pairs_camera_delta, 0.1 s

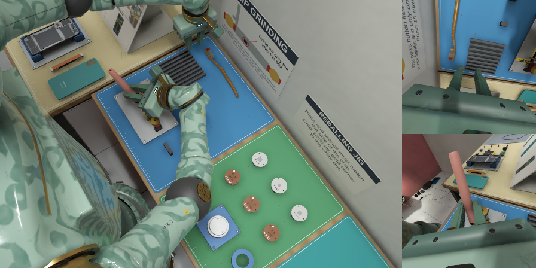R -199 -119 1017, -84 -16 52, 38 -86 35, 19. L -20 -269 1063, -4 37 93, -87 45 -22, 27. Base. Camera 990, 3 -37 -93

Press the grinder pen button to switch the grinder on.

R: position x=+2 y=+1 z=+0 rotation rx=+0.1 ry=+0.0 rz=+0.0 grip=-18 | L: position x=+0 y=+0 z=+0 | base forward=+0 left=+0 turn_left=+0.0
